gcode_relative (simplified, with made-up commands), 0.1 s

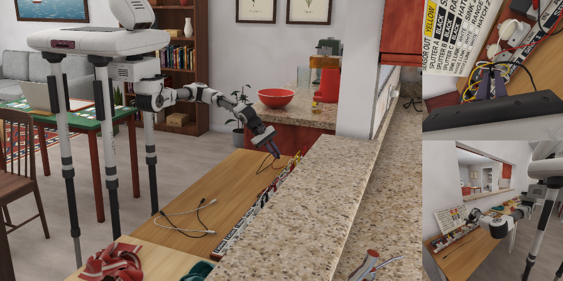R 765 223 862, 64 4 -77, -54 -69 -48, 11. Base. Camera 1321 -1523 1564, -43 84 -33, 89 45 -1

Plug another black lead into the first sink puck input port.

G91 G1 X6.2 Y-13.5 Z-3.6 A-4.2 B-0.4 C4.2 S0.0
